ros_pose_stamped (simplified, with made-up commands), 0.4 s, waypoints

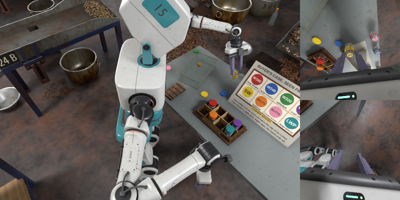R 291 -400 178, 0 0 -100, 0 -100 0, 57. L 592 287 151, 17 -38 -91, 91 41 1, 41. Base. Camera 137 -712 1109, -6 62 -78, 100 6 -3
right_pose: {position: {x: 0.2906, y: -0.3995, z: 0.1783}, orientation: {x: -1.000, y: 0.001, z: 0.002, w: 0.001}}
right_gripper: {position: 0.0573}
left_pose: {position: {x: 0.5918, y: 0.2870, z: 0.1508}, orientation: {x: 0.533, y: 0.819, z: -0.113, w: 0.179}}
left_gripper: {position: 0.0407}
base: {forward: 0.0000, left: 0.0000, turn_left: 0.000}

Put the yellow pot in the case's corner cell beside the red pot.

right_pose: {position: {x: 0.2906, y: -0.3996, z: 0.1782}, orientation: {x: -1.000, y: 0.001, z: 0.002, w: 0.001}}
left_pose: {position: {x: 0.4744, y: 0.2017, z: 0.1572}, orientation: {x: 0.625, y: 0.752, z: -0.136, w: 0.161}}
left_gripper: {position: 0.0351}
base: {forward: -0.0001, left: 0.0000, turn_left: 0.000}
